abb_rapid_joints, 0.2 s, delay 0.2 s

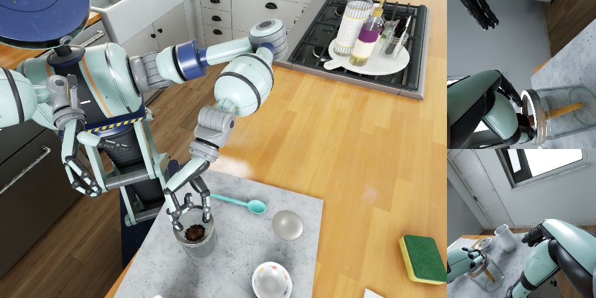R joints 131 13 -95 139 -119 90 7, 392 76 1104, 47 68 -57, 82 -57 -1, 96, tips 15 -12 123, 21 104 125, 4 106 126, -13 107 122. L joints -44 110 52 123 96 -25 -53, 546 222 1049, 79 -1 -62, -1 100 -3, 26, tips 16 -18 124, 15 -74 126, 7 -44 69, -10 -41 61. Torso joints 315. Camera 770 257 1550, -61 13 -78, 28 96 -6
T_ROB_R: MoveAbsJ [130.7,12.8,-95.4,138.5,-118.6,90.0,6.5], vmax, fine, tool0;
T_ROB_R: g_MoveTo 96.0;
T_ROB_R: Set_thumb [15.1,-12.4,122.8];
T_ROB_R: Set_index [20.9,104.0,124.8];
T_ROB_R: Set_middle [3.5,106.2,125.5];
T_ROB_R: Set_ring [-12.5,107.0,121.5];
T_ROB_L: MoveAbsJ [-44.2,110.3,51.5,123.3,95.8,-24.6,-53.3], vmax, fine, tool0;
T_ROB_L: g_MoveTo 26.1;
T_ROB_L: Set_thumb [15.5,-18.0,124.1];
T_ROB_L: Set_index [15.3,-74.1,125.5];
T_ROB_L: Set_middle [6.6,-44.3,68.6];
T_ROB_L: Set_ring [-9.8,-40.8,61.4];
Set_torso [315.5];

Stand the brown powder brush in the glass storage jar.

T_ROB_R: MoveAbsJ [130.7,12.8,-95.3,138.6,-118.5,90.0,6.6], vmax, fine, tool0;
T_ROB_R: Set_thumb [15.4,-13.1,123.2];
T_ROB_R: Set_index [20.9,104.9,124.6];
T_ROB_R: Set_middle [3.5,106.3,125.5];
T_ROB_R: Set_ring [-13.0,106.7,121.6];
T_ROB_L: MoveAbsJ [-35.0,105.4,54.1,129.0,99.4,-34.1,-50.4], vmax, fine, tool0;
T_ROB_L: g_MoveTo 37.9;
T_ROB_L: Set_thumb [15.3,-10.6,124.2];
T_ROB_L: Set_index [14.6,-82.2,125.5];
T_ROB_L: Set_middle [6.6,-44.0,73.5];
T_ROB_L: Set_ring [-9.8,-40.1,64.9];
